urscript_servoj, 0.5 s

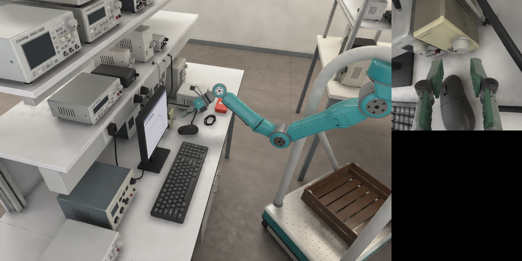R joints 56 39 82 33 -74 9, 860 -618 976, 80 -25 -55, -58 -59 -57, 36. Camera 1410 430 1842, -40 -66 -64, -87 50 2
servoj([0.9826, 0.6811, 1.4258, 0.5793, -1.2921, 0.1502])
rq_move(160)

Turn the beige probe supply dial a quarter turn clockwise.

servoj([0.9731, 0.6403, 1.6703, 0.5528, -1.4631, 0.2679])
